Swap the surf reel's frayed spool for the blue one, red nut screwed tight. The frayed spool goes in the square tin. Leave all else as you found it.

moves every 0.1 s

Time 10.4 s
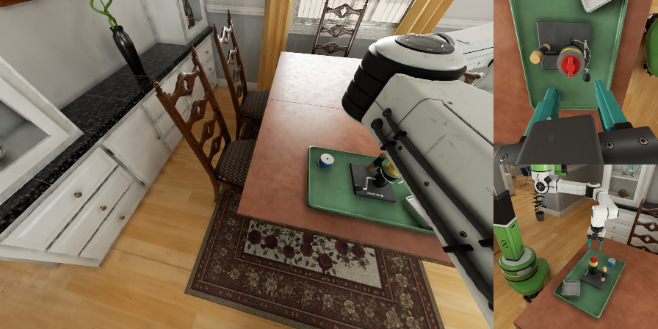C555 R628586328499600500498500400052e550525303

hold
hold
hold
hold
R501507500500504500500
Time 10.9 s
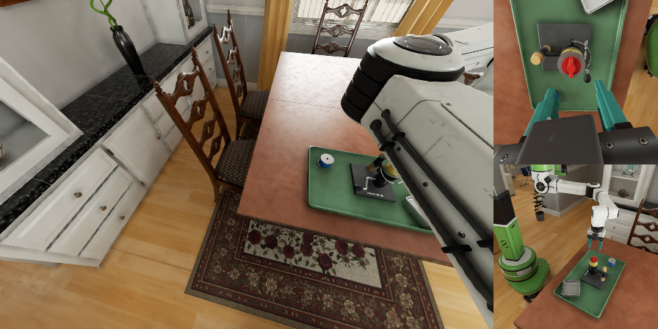C555 R628586329500600500497500400052e550525303

R502515501500509501500
R504522502500514501500
R505526503500516500500
R504526503500516500500
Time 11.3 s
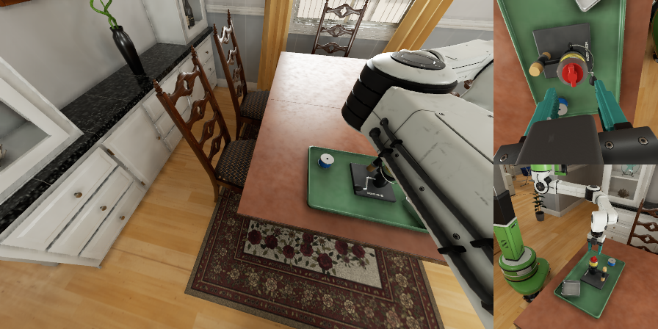C555 R630594330499600500480500402052e552530303

R503524502500515500500
R502520501501512500500
R501517500500510499500e500507499
R501514500500509499500e502503500
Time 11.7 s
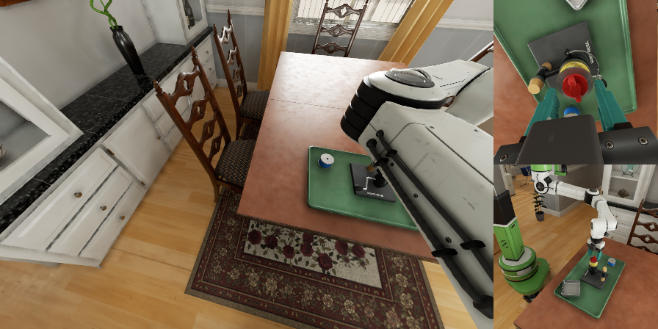C555 R631603330500600500462500408052e554535302

R500512500500507500500e500505499
R500507500500504500500
hold
R500500500
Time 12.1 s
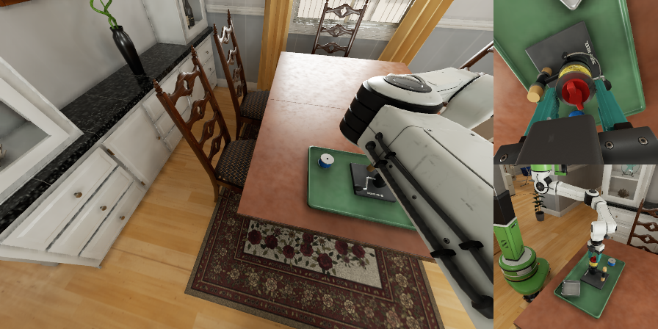C555 R631607330500600500455500410052e554537302

hold
hold
R500499500500500500475
hold
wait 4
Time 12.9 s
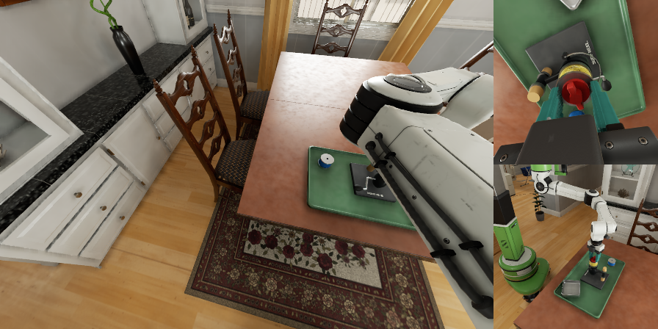C555 R631607330500600500455500410037e554537302

hold
hold
R500500499500488500500
R500500499501468500500
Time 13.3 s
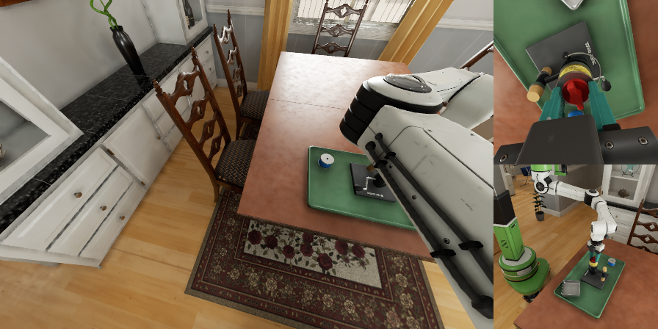C555 R631607330500600500457500410036e554537302

R500500500501452500500e500501500
R500500500500445500500
R500500500500443500500e500501500
R500500500500443500500
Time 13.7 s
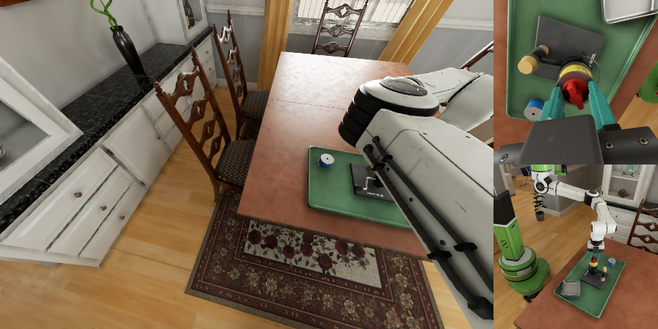C555 R631607330500600500524500403036e554538302

R500500500500443500500e500501500
R500500500500443500500
R500500500500443500500
R499500500500443501500e499502499
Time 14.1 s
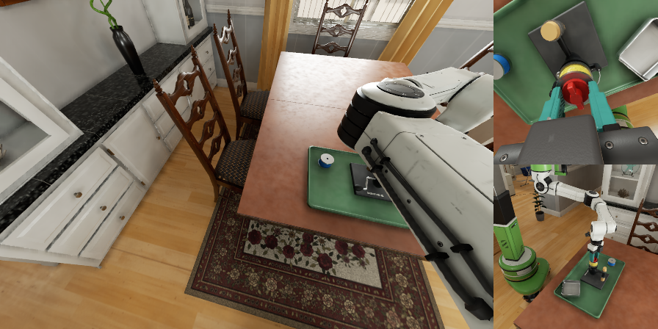C555 R631607330500600500588500452036e553539302

R499501500500443501500
R499501500500443501500
R499501500500443501500e501502500
R499501500500443501500
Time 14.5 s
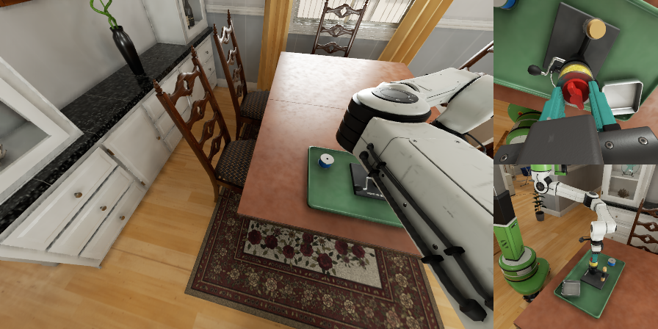C555 R631607330500600500591500542036e553540302

R499501500500443501500
R499501500500443500500e499504499
R499501500500443500500
R498501500500445500500e501503500
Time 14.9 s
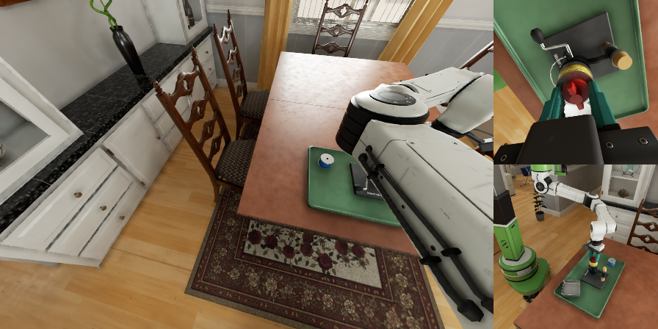C555 R631607330500600500531500595036e553542301

R498501500500458500500
R498501500500479501500
R498501500500494501500
hold
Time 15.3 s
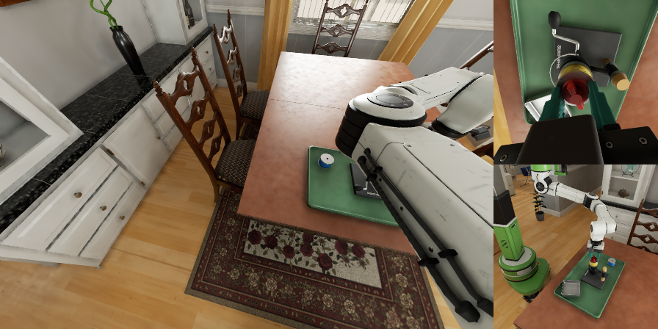C555 R631607330500600500493500600036e553542301

hold
R500500500500500500500
hold
hold
hold
R500500500500500500500
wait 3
R500500500500500500510
R500500500500500500509
hold
hold
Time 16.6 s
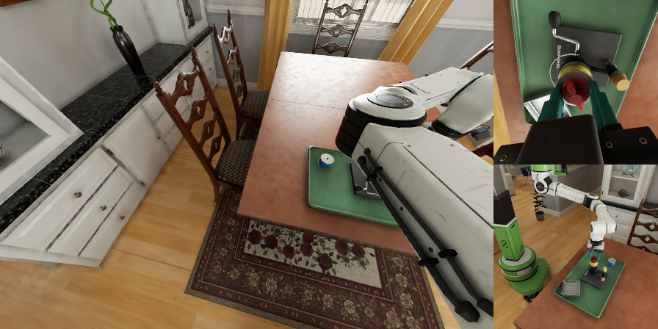C555 R631607330500600500493500600043e554542301

hold
hold
R500499499500504500500
R499500499500516501500
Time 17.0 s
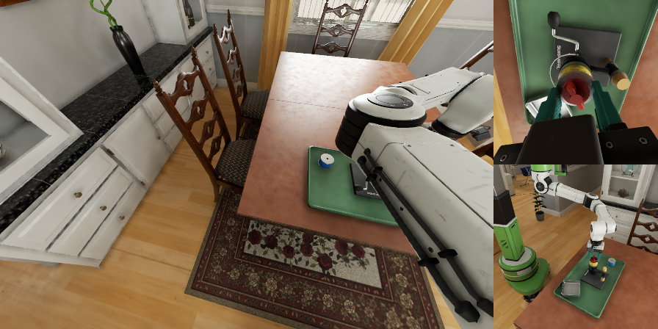C555 R631607330500600500497500600045e554542301

R499501500500530501500
R499501500500544500500e500496501
R499500500499552500500
R500499500500556500500
